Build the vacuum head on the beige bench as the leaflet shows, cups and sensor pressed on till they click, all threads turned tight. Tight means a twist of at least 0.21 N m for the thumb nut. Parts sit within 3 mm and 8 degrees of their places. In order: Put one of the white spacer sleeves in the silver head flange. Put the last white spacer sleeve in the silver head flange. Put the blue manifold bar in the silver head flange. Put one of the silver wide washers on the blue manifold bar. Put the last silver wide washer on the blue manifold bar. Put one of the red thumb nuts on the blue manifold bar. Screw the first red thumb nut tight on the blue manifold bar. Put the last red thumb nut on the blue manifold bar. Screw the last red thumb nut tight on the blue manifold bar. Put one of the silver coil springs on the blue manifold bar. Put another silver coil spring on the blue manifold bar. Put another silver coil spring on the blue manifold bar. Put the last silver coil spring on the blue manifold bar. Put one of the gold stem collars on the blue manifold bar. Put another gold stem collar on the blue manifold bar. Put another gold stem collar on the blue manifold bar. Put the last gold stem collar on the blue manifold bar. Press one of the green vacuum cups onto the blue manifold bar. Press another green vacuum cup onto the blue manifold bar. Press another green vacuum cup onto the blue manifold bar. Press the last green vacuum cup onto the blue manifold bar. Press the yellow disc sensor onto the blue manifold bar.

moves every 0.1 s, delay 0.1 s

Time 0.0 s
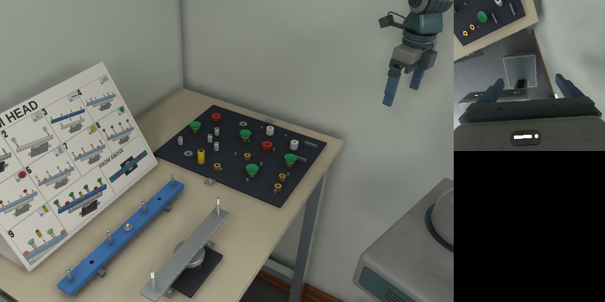C537 R602626475499600501574500567110e624523402

hold
B503500505
B509500519
B519501539
B527501557
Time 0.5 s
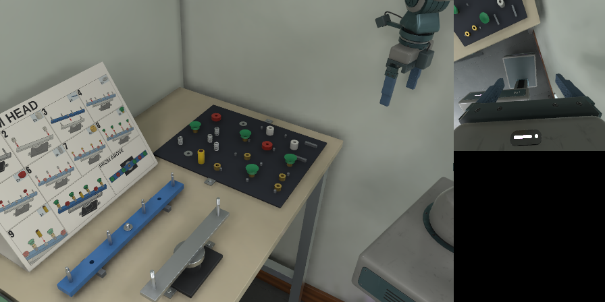C537 R599626476499600501572500569110e623523403

R498500500 B532502566
B533502568
B532502565
B527501554
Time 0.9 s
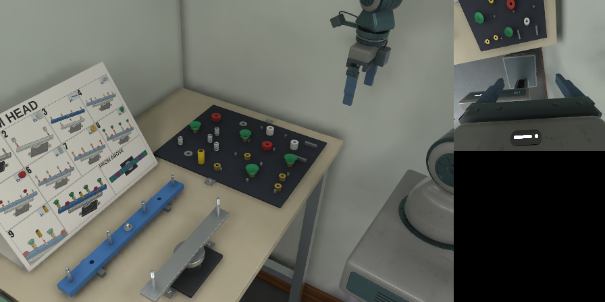C537 R574626477499600500559500581110e612523409

B519501537
R501500500 B509500518
hold
hold
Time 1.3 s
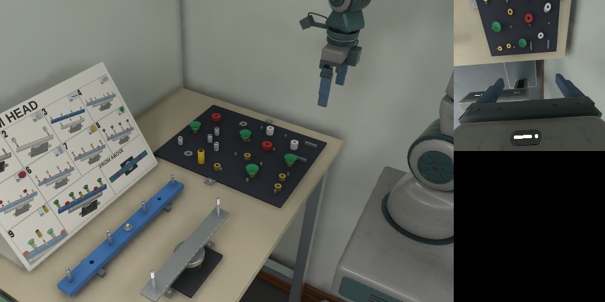C537 R561626476499600500551500586110e604523413

R501500500
hold
hold
hold
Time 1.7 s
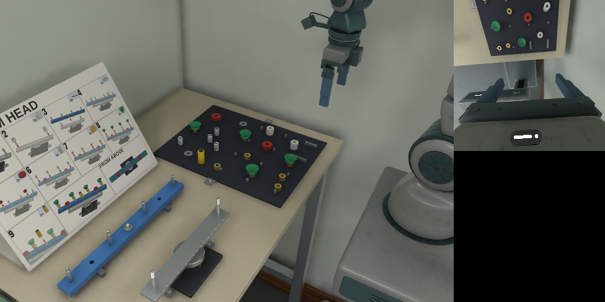C537 R562626476499600500551500586110e604523413

R499504502
R497509505
R495518510500496500500
R493526514500492500500
R491532517500487500500
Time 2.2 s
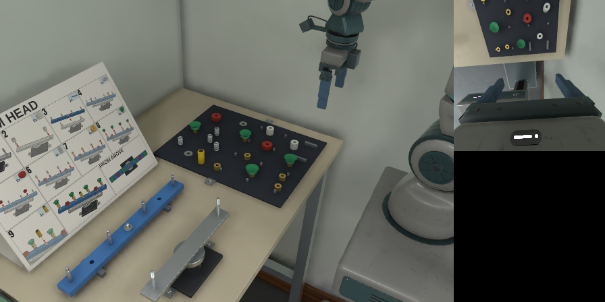C537 R561629478499600500550500587110e601523416

R490534518500484500500
R490534519500482500500
R490534519500481500460
R490535519500481500460
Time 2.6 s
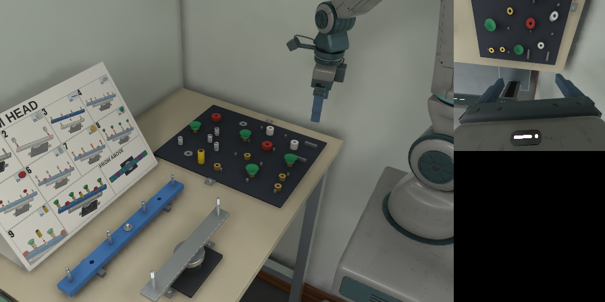C537 R557643485499600500531501595110e588526428

R490535518500481501460
R490535518501482501464
R491534518501482500500
R490532517500481500500
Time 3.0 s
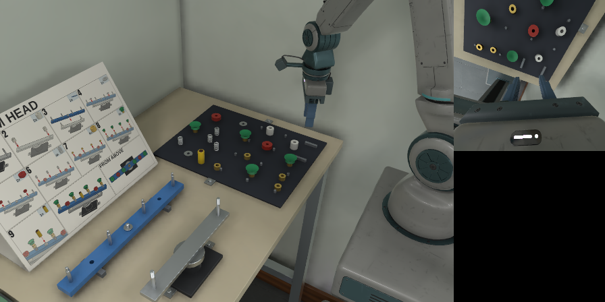C537 R553657493499600500505500600034e578532441

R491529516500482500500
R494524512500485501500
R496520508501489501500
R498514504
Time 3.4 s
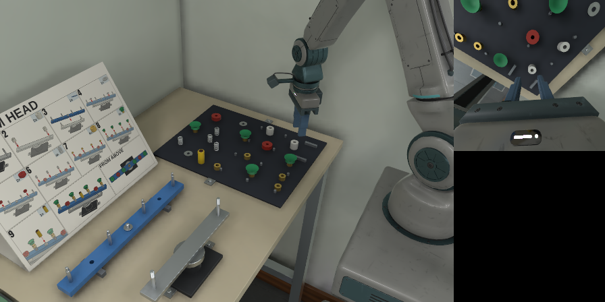C537 R550668499500600499481501598034e572539453

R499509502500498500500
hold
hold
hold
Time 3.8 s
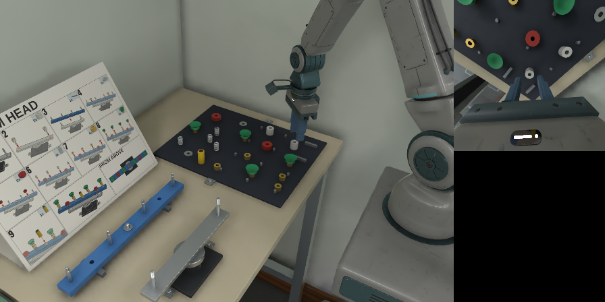C537 R549673500499600500476500597034e571541457

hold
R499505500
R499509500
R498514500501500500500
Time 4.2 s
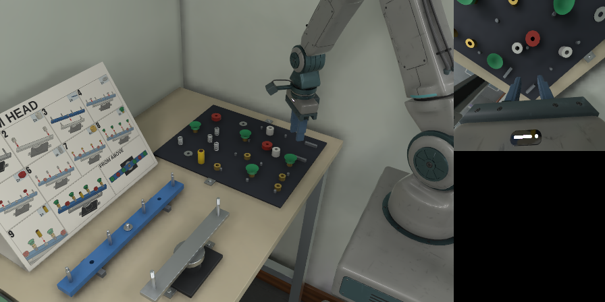C537 R549673500499600500476500597034e571541457

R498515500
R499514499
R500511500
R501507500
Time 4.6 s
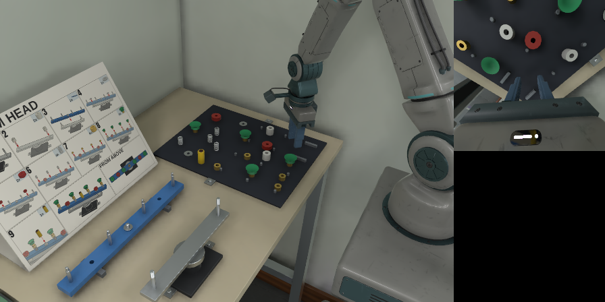C537 R548679500499600500476499597034e568545460

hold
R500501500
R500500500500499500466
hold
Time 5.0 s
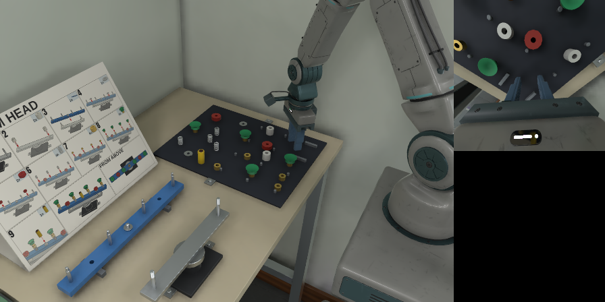C537 R548681500499600501476499597034e568546461

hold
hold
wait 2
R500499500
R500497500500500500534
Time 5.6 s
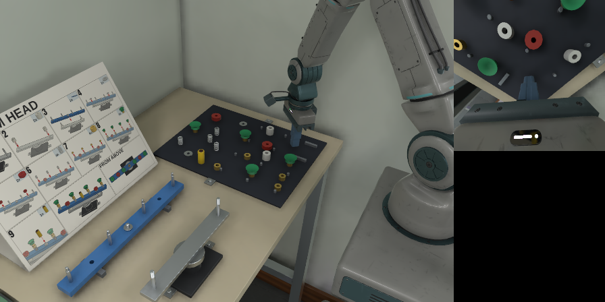C537 R548681500499600500475499597000e568546461

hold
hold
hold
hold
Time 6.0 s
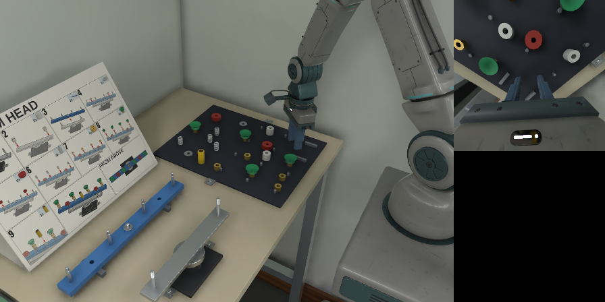C537 R548680500499600500475499597034e568545461

hold
R500499500
R500498500
R500495500500497500500
R500493500500493500500
R500490500500487500500
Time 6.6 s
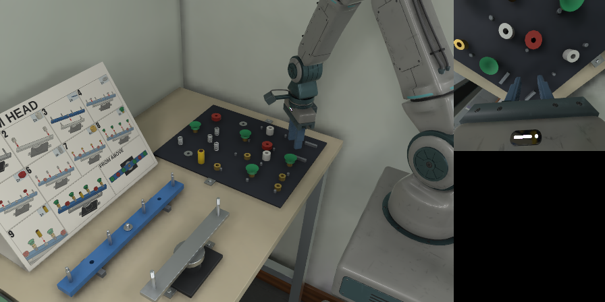C537 R548679500499600500474499597034e568545460

R500489500500483500500
R500489500500482500500
R500490500500482500500
R500492500500481500500
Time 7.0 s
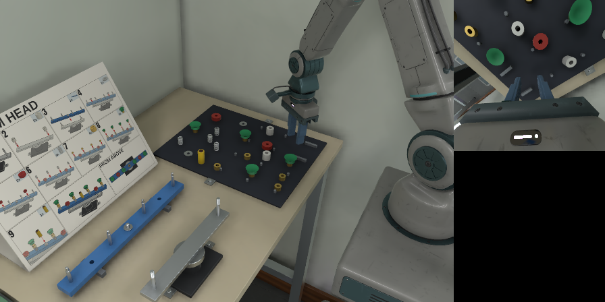C537 R548675500499600501455499589034e572542459

R500493500500481500500
R500494500499481500500
R500495500499482500500
R500498501500482500500
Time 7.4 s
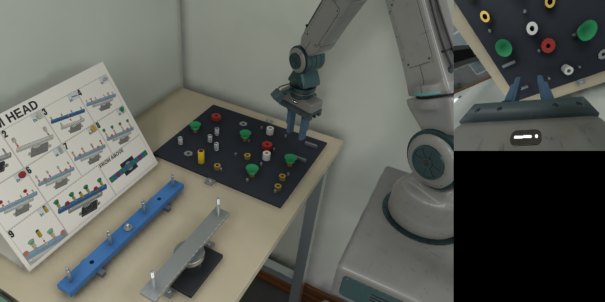C537 R548672500499600500433499574034e575541459

R500499500500482500500
R500501500500485500500
R500502500500489500500
R500503500500494500500
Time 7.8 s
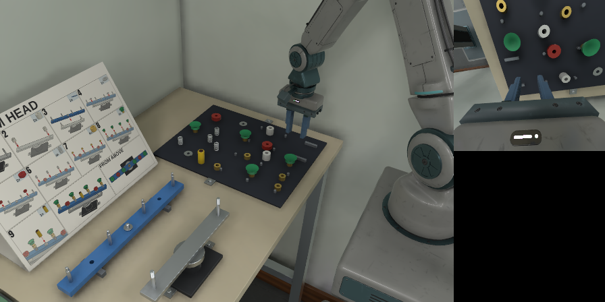C537 R548671500499600500417500556034e577541460

R500503499
hold
hold
hold
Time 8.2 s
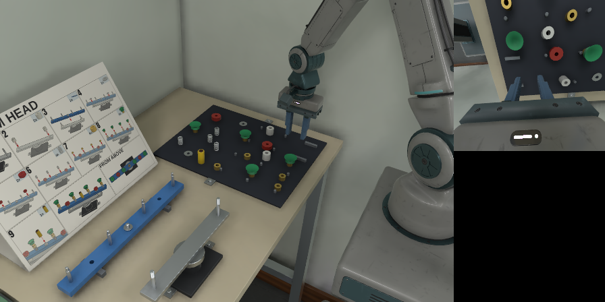C537 R548672500500600500414500552034e577541460

R492498496
R482496490
R468493481e483497485
R460493475e478497481
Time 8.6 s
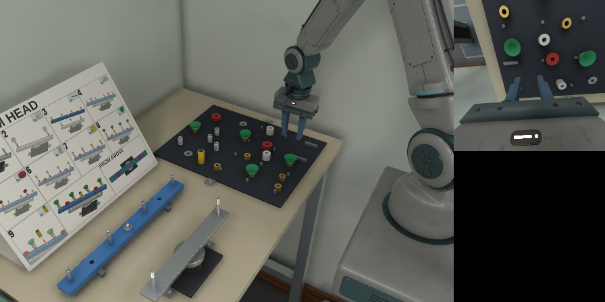C537 R544671497499600500414500552034e576541459

R459495474
R465499479
R478505487
R489508493
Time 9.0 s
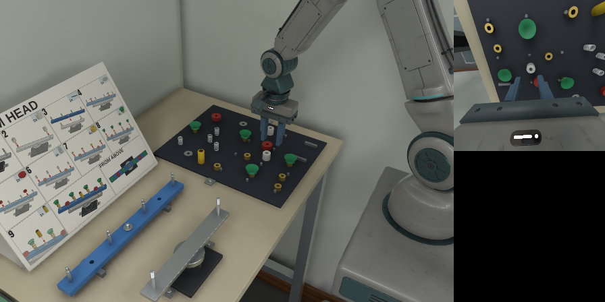C537 R529670488499600500414500552034e568541453

R497507498
hold
hold
hold
R500504499
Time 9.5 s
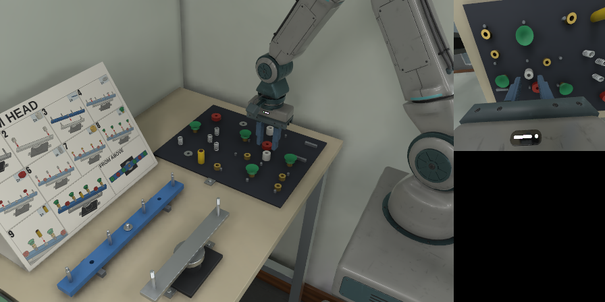C537 R527672487499600500414500552034e565542453

R500510499
R500515499
R500517500
R500514500501500500500
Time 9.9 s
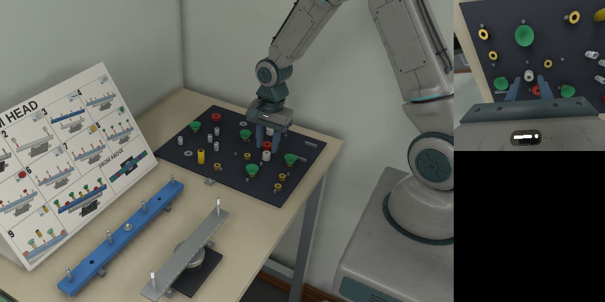C537 R527675487499600500415500552034e564544455

R500511499
R500507499
R500504500
hold
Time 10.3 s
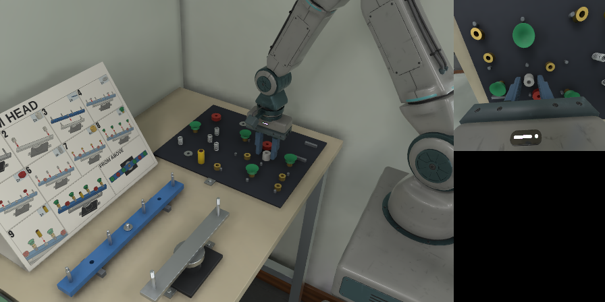C537 R527680487499600501414499552034e561546457

hold
R500500500500500500466
hold
hold
